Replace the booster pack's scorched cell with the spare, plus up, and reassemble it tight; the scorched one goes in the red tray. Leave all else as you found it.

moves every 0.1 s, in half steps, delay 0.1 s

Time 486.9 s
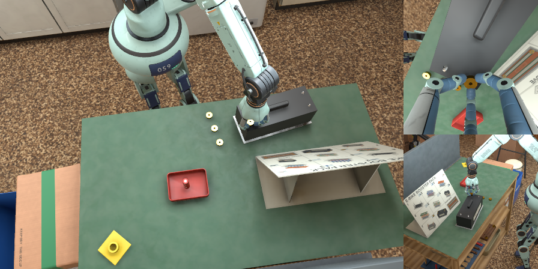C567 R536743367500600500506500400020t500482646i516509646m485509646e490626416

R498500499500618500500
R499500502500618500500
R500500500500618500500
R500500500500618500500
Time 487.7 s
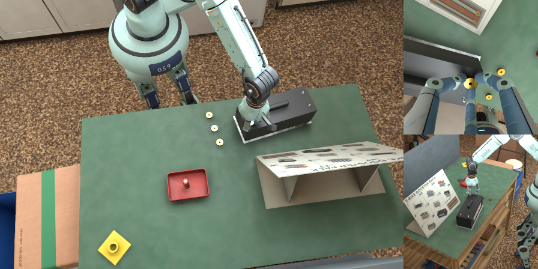C567 R535743367500600500401500517020t500482646i516509646m485509646e490626416

R500500500500518500500t500497500i503501500m497501500
R500500500500428500500t500496500i503502500m497502500
R500500500500390500500
R500500500500384500500m498502500
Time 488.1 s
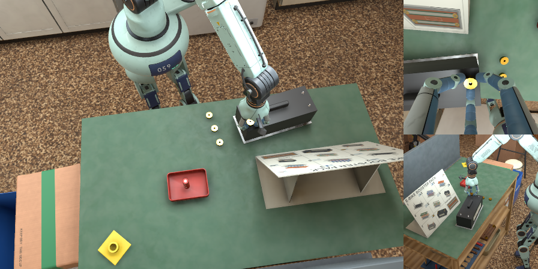C567 R535743367500600500402500520025t500479646i518509646m482510647e490626416

R500500500500382500500t500499500i501501500m498501500
R500500500500384500500t500499500i501501500
R500500500500382500500
R500500500500382500500t500499500i501501500
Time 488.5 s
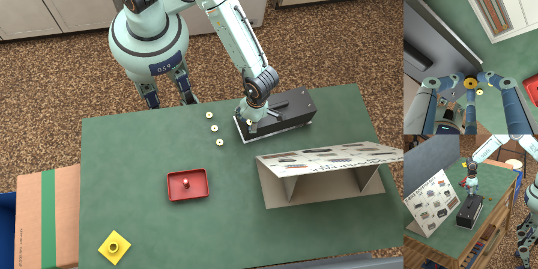C567 R535743367499600500422500437030t500477646i520511646m480512647e490626416

R500500500500382500500
R500500500501382498500
R500500500501384498500
R500500500500382500500
